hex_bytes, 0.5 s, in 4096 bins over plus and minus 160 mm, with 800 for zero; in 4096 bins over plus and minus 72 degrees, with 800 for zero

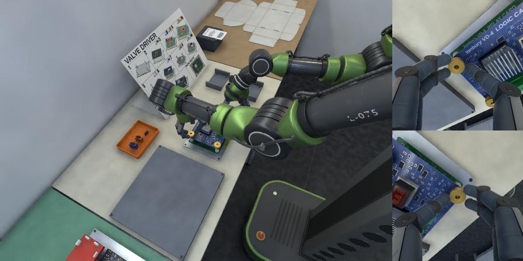R 119 711 595, 1 100 1, 96 -1 26, 20, tips 0 -20 145, 12 17 147, -12 17 146. L -51 712 505, 0 100 0, 96 1 29, 20, tips 0 19 145, 12 -18 147, -12 -17 146. Base. Camera 766, -4 81 58, 100 5 0

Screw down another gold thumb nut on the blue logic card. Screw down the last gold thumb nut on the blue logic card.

7EE7FE7FA7FC81118BCAE8007F180180081A7FF80080C8008157F17F58017FE179CDC80080E8018007F18018007E2802800800800
